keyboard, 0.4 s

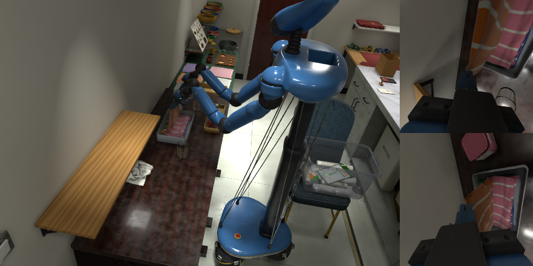R -64 986 1941, -58 81 11, 80 59 -14, 3. L -108 987 1684, -58 81 10, 80 59 -14, 2. Base. Camera 1247, 4 57 82, 100 -7 0

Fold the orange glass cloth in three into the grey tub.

R> d34 f35 s7 l2 z2 L> d34 f35 s6 l2
